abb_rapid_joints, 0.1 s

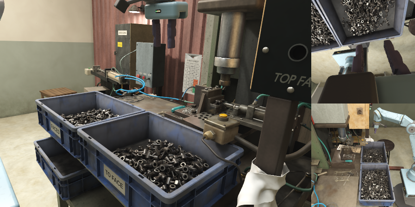R joints 44 21 20 65 -38 109 -60, 507 -254 389, 11 2 -99, 0 -100 -2, 38. Torso joints 403. Base. Camera 126 -666 396, 65 70 -29, 74 -67 4
MoveAbsJ [44.2,21.1,20.4,65.4,-38.2,108.6,-60.0], vmax, fine, tool0;
g_MoveTo 38.0;
Set_torso [402.9];
Set_base [0.0,0.0,0.0];

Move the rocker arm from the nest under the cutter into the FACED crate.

MoveAbsJ [43.6,23.8,21.6,67.1,-29.6,94.2,-52.0], vmax, fine, tool0;
g_MoveTo 0.0;
Set_base [0.0,0.2,0.0];
